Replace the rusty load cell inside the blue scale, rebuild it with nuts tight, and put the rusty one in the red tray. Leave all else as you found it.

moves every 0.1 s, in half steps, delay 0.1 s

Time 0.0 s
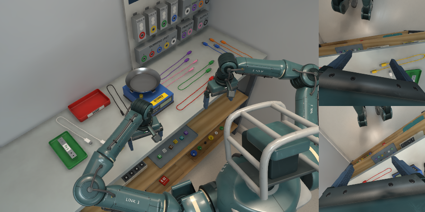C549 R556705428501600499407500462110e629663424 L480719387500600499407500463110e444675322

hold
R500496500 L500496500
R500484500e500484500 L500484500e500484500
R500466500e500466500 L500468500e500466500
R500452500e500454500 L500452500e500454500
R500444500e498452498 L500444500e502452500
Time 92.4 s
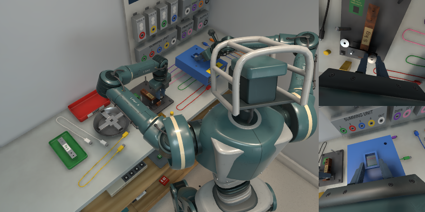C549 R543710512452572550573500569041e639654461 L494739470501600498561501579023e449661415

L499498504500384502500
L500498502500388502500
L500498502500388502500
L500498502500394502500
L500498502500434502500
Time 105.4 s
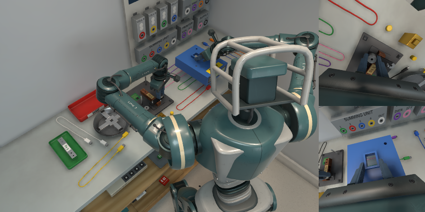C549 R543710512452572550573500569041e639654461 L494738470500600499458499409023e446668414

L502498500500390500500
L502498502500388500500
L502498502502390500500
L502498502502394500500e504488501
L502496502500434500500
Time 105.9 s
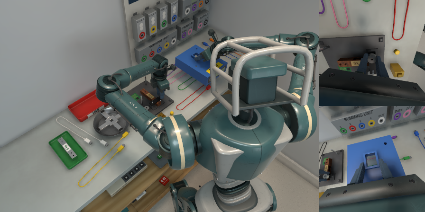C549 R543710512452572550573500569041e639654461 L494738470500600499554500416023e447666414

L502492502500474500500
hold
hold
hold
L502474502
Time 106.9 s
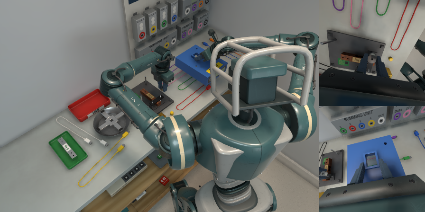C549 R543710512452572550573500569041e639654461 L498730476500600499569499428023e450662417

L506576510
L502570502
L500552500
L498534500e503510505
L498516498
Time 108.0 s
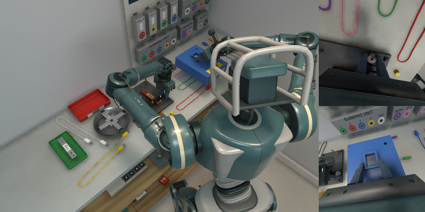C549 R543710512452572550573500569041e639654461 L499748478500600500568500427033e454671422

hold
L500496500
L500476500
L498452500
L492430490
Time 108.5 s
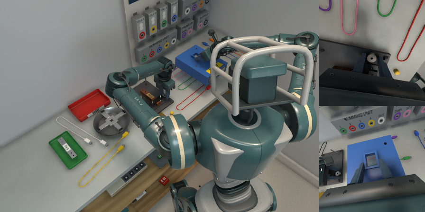C549 R543710512452572550573500569041e639654461 L499744478500600500568500427035e453668422

L483422476
L463438453
L450470438
L458512448
L478546471
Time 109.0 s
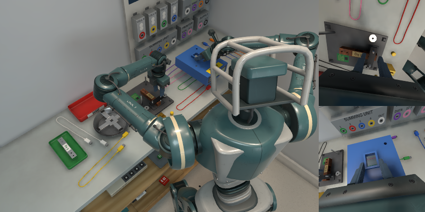C549 R543710512452572550573500569041e639654461 L491732468500600500568500427035e445663412

L492552488
L497540497e501510504
L500522500
hold
L500500500
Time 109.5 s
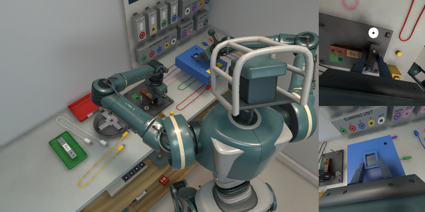C549 R543710512452572550573500569041e639654461 L489741465500600500568500427035e443666410

hold
L500500500500500500465
hold
hold
hold
L500496500
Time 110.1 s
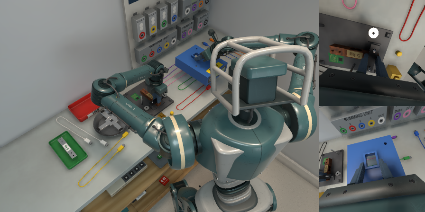C549 R543710512452572550573500569041e639654461 L489741466500600500568500427021e443666410

L500476500
L500450500500496500500
L499426506500484500500
L497420516500466500500
L493454540500434500500
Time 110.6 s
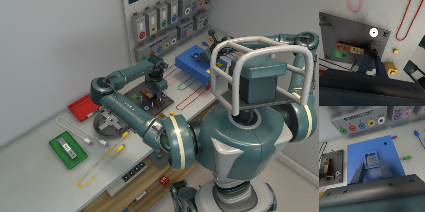C549 R543710512452572550573500569041e639654461 L489730466500600500574500432021e443661408

L489498561500408500500e530492533
L485532568498396500500e536504543
L485542566500392500500
L487550559500390500500
L488556553502394500500
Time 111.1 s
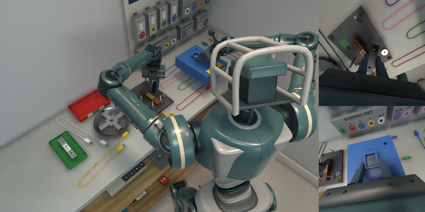C549 R543710512452572550573500569041e639654461 L486732481500600499600500503021e450662417

L491562539502408500500
L495560523500430500500
L498550510500460500500
L500534502500486500500
L498518500
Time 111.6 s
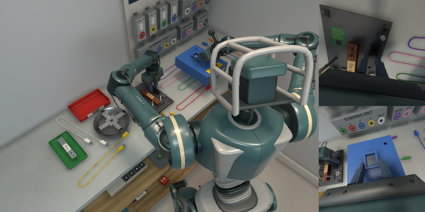C549 R543710512452572550573500569041e639654461 L484748489501600499573500569021e456670424

hold
hold
hold
L500506498500500500519
hold
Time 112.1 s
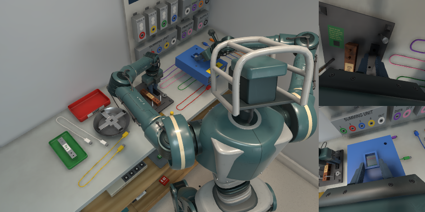C549 R543710512452572550573500569041e639654461 L484749490500600499572500569026e456670424

hold
hold
hold
hold
L497494495
L497472495
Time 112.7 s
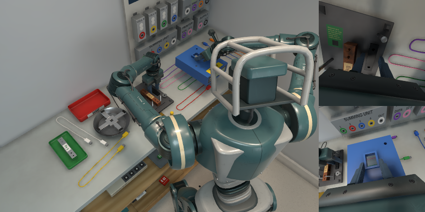C549 R543710512452572550573500569041e639654461 L484749490500600499572500569040e456670424

L498442500
L500416500e500454490
L496420481
L491442449
L484482431
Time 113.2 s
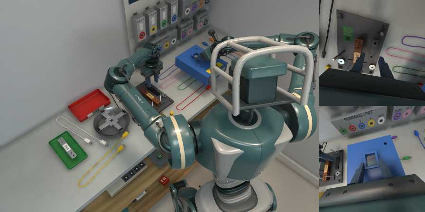C549 R543710512452572550573500569041e639654461 L483732487500600499572500569040e454662421

L482518431
L488546450
L495562474
L499560494
L498546500
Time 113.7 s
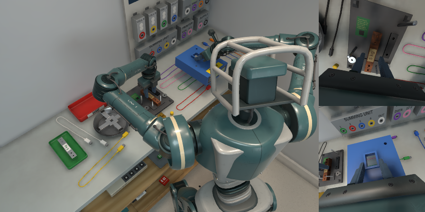C549 R543710512452572550573500569041e639654461 L481741474500600499572500569040e445663412

L500528500
L500512500
hold
L500500500
hold
L500500500500500500460
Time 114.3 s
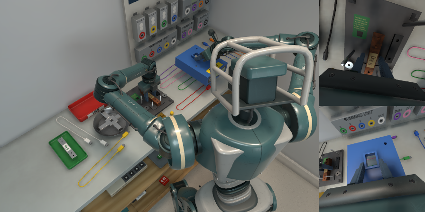C549 R543710512452572550573500569041e639654461 L480746474500600499572500569040e445666413

hold
hold
hold
hold
hold
L500486498
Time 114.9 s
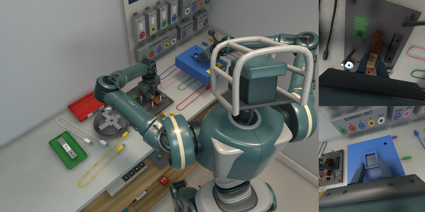C549 R543710512452572550573500569041e639654461 L480746474500600499572500569023e445666413

L502460500
L498430498
L490408492
L466412476e479462456
L436442455e463476435
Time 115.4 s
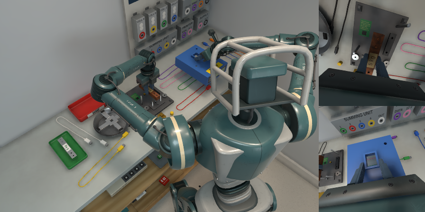C549 R543710512452572550573500569041e639654461 L479731473500600499572500569023e444661409

L414472436
L407488430
L407492430
L404494432
L406498432500500502500
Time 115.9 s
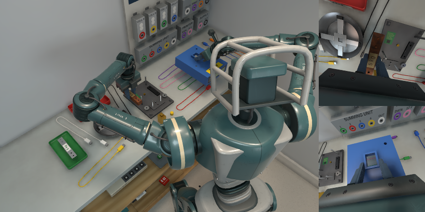C549 R543710512452572550573500569041e639654461 L456724456501600499572500569023e433660388

L405500430
L407500430e483530418
L407502430
L407502430
L407504430
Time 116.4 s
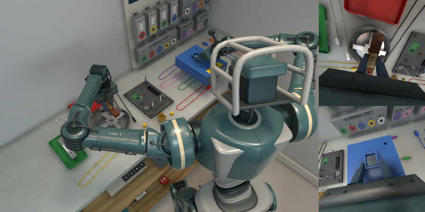C549 R543710512452572550573500569041e639654461 L429725436500600499572500569023e427672361

L406504432
L406506432
L405506430
L409508431
L407510430
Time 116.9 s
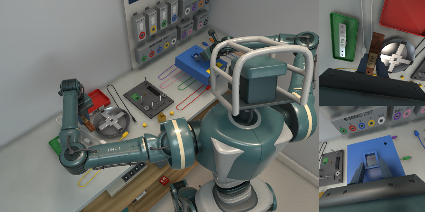C549 R543710512452572550573500569041e639654461 L407726420501600500572500569023e428680349

L407510430
L406512432e507518487
L406512432498502502500
L406514432
L406518432
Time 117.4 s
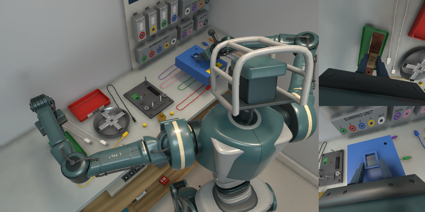C549 R543710512452572550573500569041e639654461 L380730399501600499573500568023e429684344

L417528441
L433544452
L455562470
L478574487
L492570498
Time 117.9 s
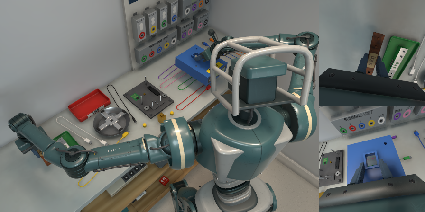C549 R543710512452572550573500569041e639654461 L365742388501600499573501569023e428682347

L498550502502500502500
L500528502
hold
L502502502
hold
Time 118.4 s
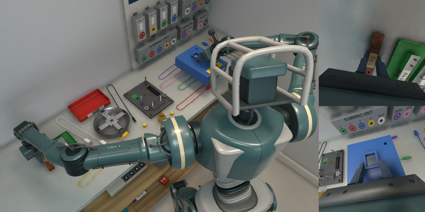C549 R543710512452572550573500569041e639654461 L365751388500600499573501568023e428681349

hold
L500502500500500500517
hold
hold
L500500500
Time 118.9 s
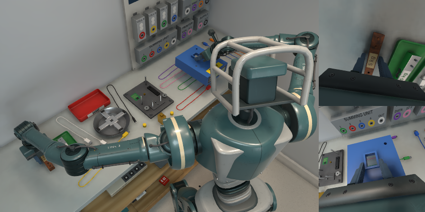C549 R543710512452572550573500569041e639654461 L365751388500600499573501568040e428681349

L500486500
L500460500
L517440508
L543436520
L569452531
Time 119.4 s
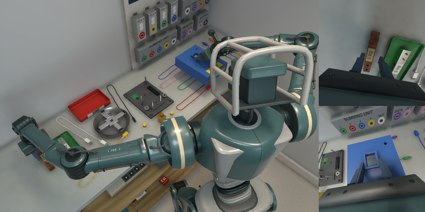C549 R543710512452572550573500569041e639654461 L367743390499600499573501568040e428682347

L587478542
L584498539
L565504531
L539504519
L519506508
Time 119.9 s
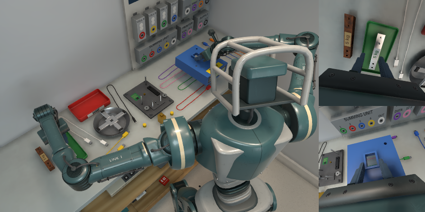C549 R543710512452572550573500569041e639654461 L387738399499600499573502568040e431686338

hold
hold
hold
hold
L502516500
L503534503
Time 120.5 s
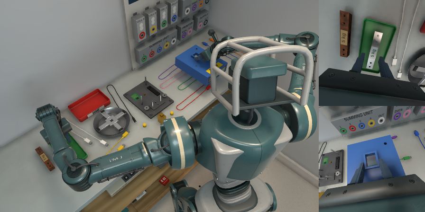C549 R543710512452572550573500569041e639654461 L387739399499600499573501568040e431686338

L503544503
L503542505
L502536502500498498500
L500526500
L500514500
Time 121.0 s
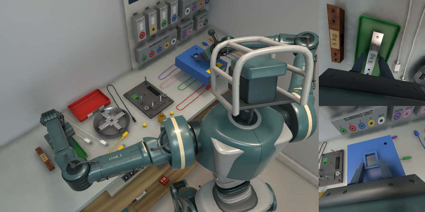C549 R543710512452572550573500569041e639654461 L388749400500600499572501569040e430686339

hold
hold
hold
L500500500500500500460
hold
hold
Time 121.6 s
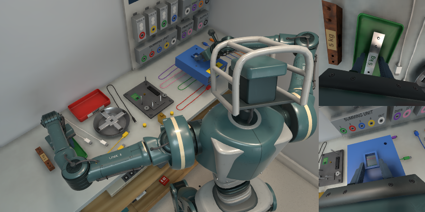C549 R543710512452572550573500569041e639654461 L388750400501600499572500569033e430685339

hold
hold
hold
L500484500
L500456500
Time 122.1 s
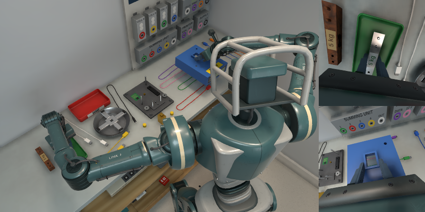C549 R543710512452572550573500569041e639654461 L388750400501600499572500569024e430685339

L517438514
L549438537
L571452559
L582464567500502500500
L585474568
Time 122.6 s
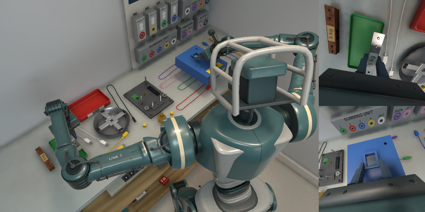C549 R543710512452572550573500569041e639654461 L397738407500600499572501569024e430684340

L587478568
L589480571
L589480571
L587482570
L589484571e496466565
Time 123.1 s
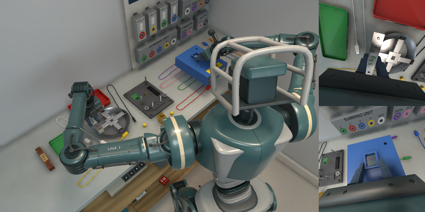C549 R543710512452572550573500569041e639654461 L419732425500600498573501569024e427679351

L587486568502500500500e499462569
L585486568e504464577
L587488568e509466582
L589490571e516462587
L589492571e521470591
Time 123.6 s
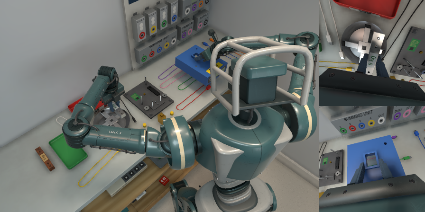C549 R543710512452572550573500569041e639654461 L445728446499600499573501569024e428668376

L587492570e527474590
L591496571e535474592
L589498571
L585504568
L586512566
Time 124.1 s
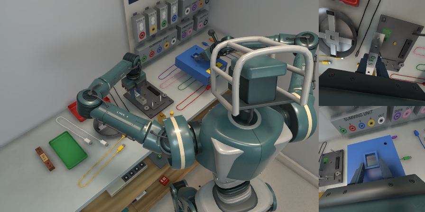C549 R543710512452572550573500569041e639654461 L468728465499600499573501569024e438662400

L568522554
L538528533
L513524513
L502514502
L500506498
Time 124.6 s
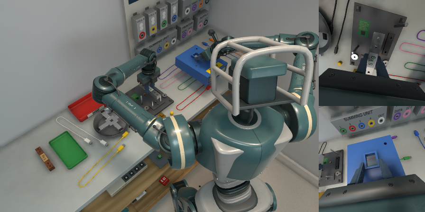C549 R543710512452572550573500569041e639654461 L480733474500600499573501569024e444664411

L500502498
hold
hold
L500524498
L500546498
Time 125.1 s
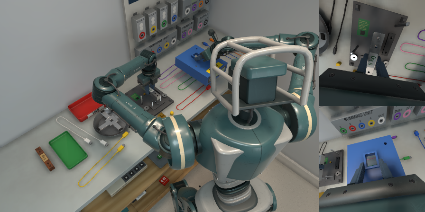C549 R543710512452572550573500569041e639654461 L480736474500600499573501569024e444665411

L500552498
L500540498500498498500
L500532498
L500524498
L500514500
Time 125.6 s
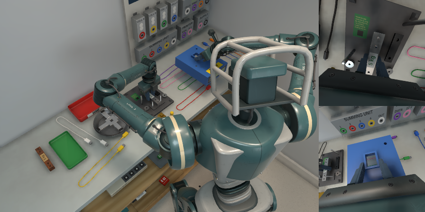C549 R543710512452572550573500569041e639654461 L481746474500600499572500569024e444670412

hold
hold
hold
L500508500500500500511
hold
hold
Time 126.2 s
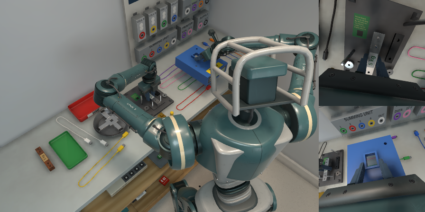C549 R543710512452572550573500569041e639654461 L481746474500600499572501569027e444670412

hold
L500484498
L500460500e499476494
L503436507
L504422517
